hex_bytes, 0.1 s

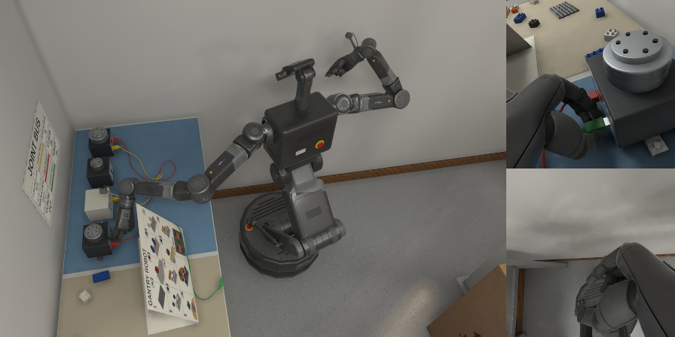R 409 1336 1605, -71 54 -44, -3 61 79, 18, tips 15 24 124, 15 70 126, 6 43 74, -10 40 66, -21 39 60. L -532 1613 872, -39 91 -13, -20 5 98, 14, tips 14 -32 124, 24 -60 126, 6 -61 124, -10 -43 56, -22 -42 51. Base. Camera 1652, 3 79 61, 100 -3 0

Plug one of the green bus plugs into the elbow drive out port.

800800800800800800D0B8008008008008008008008008008008008008008008007F37FB7FD80280D7C2D348008008008017F28018017E87FF800800800800800800800800800
